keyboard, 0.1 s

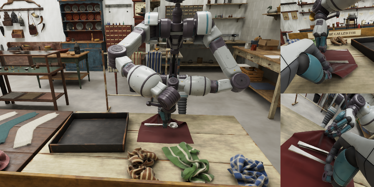R 135 562 933, 0 100 1, 23 -1 97, 0, tips 24 44 133, 28 67 135, 8 55 81. L 130 561 1092, -46 80 -38, -18 34 92, 0, tips 20 -49 154, 30 -63 155, 5 -61 155. Base. Camera 1402, -1 36 93, 100 2 0

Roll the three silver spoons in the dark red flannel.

R> a2 r3 s3 e3
